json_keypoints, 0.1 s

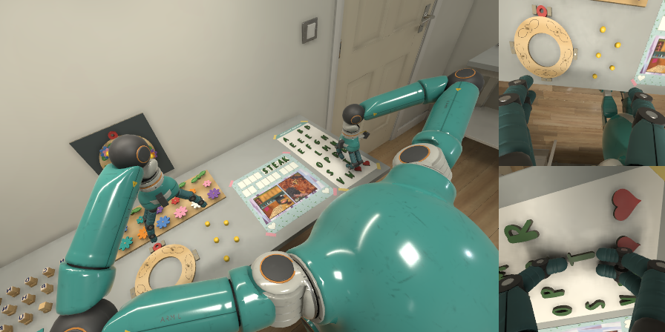R 366 -328 0, -1 -1 -100, -97 24 1, 35, tips 0 -27 130, 12 25 131, -12 25 131. L 385 339 235, 0 -1 -100, 0 -100 1, 126, tips 0 75 145, 12 -74 147, -12 -74 147. Base. Camera -43 298 717, 66 -30 -69, -55 -82 -17
{"right": {"points": [367.7, -327.4, 120.4, 393.0, -334.9, 0.2, 339.6, -321.9, 0.7], "thumb": [0.0, -26.8, 129.7], "index": [11.5, 25.4, 130.6], "middle": [-11.5, 25.2, 130.6]}, "left": {"points": [385.4, 339.5, 355.1, 385.1, 265.5, 235.6, 385.2, 411.6, 234.5], "thumb": [0.0, 75.1, 145.4], "index": [11.5, -74.0, 146.6], "middle": [-11.5, -74.0, 146.6]}, "base": [0.0, 0.0, 0.000]}

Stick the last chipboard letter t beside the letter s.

{"right": {"points": [367.5, -327.2, 120.6, 389.9, -334.0, 0.4, 342.5, -322.5, 0.8], "thumb": [0.0, -21.8, 129.6], "index": [11.5, 21.4, 130.6], "middle": [-11.5, 21.2, 130.6]}, "left": {"points": [385.3, 339.6, 355.1, 385.0, 265.6, 235.6, 385.1, 411.7, 234.5]}, "base": [0.0, -0.2, 0.000]}
